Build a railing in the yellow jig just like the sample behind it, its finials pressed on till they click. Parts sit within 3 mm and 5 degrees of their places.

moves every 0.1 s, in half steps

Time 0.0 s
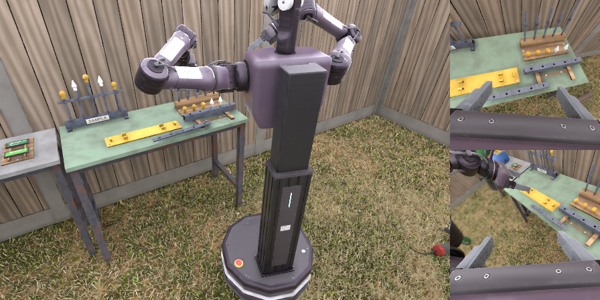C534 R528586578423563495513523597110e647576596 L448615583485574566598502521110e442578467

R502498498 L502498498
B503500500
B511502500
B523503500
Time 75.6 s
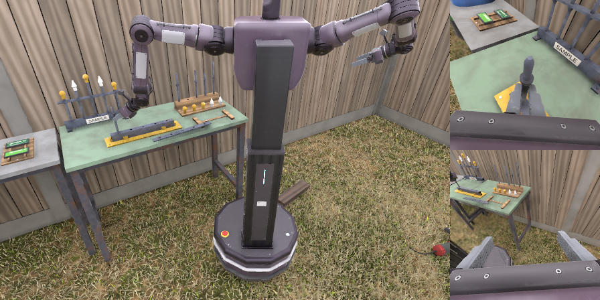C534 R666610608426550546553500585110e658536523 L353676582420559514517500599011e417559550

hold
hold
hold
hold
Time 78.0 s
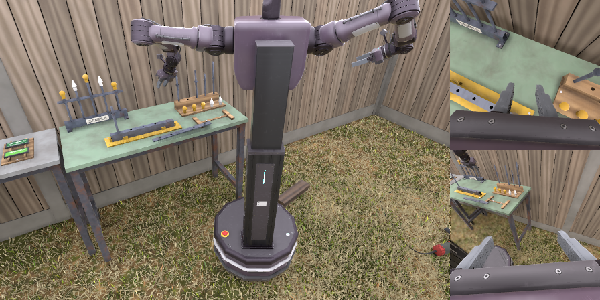C534 R666610608426550546553500585110e658536523 L409652640454583533566506575036e417561551

L541476589492520489500
L540474591494522489500
L543474590494522489500
L541474587494520489500
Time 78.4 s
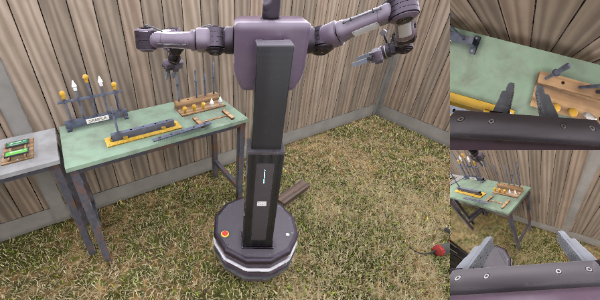C534 R666610608426550546553500585110e658536523 L418646661468588535578504563036e415571566

L537478587492520489500
L531484588492522489500
L518492576495518491500
L503502555497512495500
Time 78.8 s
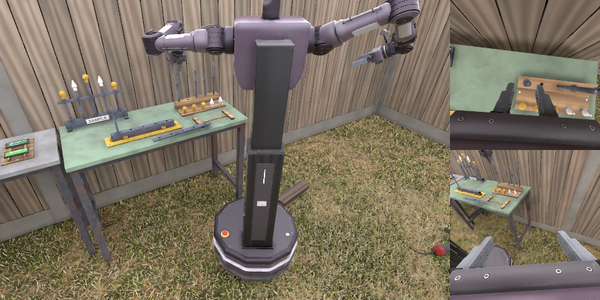C534 R667610609426550546553500585110e658536523 L424644679480592533586501551036e419580583

L497504530498508498500
hold
L498498498
hold
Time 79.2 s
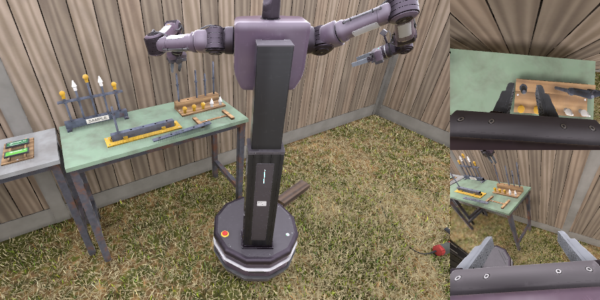C534 R666610608426549546553500585110e658536523 L423644682481592534587500549036e420581587

hold
hold
hold
L498500498
hold
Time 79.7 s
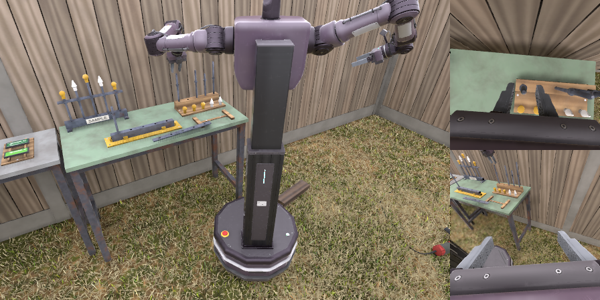C534 R667610608426550546553500585110e658536523 L423645682481592534587500549036e420581587

hold
hold
L498514498
L498530498
L500540498
